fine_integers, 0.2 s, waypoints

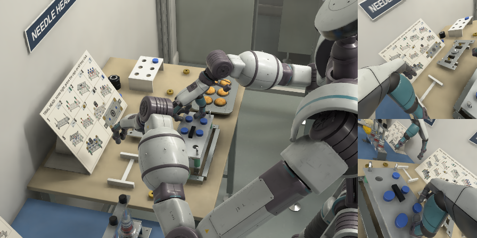R 564 -212 96, 5 1 -100, 81 59 5, 23, tips 24 28 133, 25 87 135, 9 54 93. L 656 52 164, 0 0 -100, -96 27 0, 119, tips 22 14 152, 30 -130 153, 6 -130 155. Base. Camera 41 1201 1349, 28 -72 -64, -94 -35 -3
56391,-21233,9627,14048,27660,562,2263,2429,2768,13286,2529,8718,13546,860,5425,9262,65595,5239,16372,-18891,25033,30,11900,2200,1411,15179,2969,-13015,15299,583,-13048,15496,0,0,0

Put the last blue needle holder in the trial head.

56393,-21232,10327,14046,27656,568,2103,2429,2968,13386,2495,8710,13526,861,5429,9289,65599,5238,16374,-18892,25033,30,11900,2201,1415,15194,3014,-12997,15399,590,-13115,15487,1,-12,1
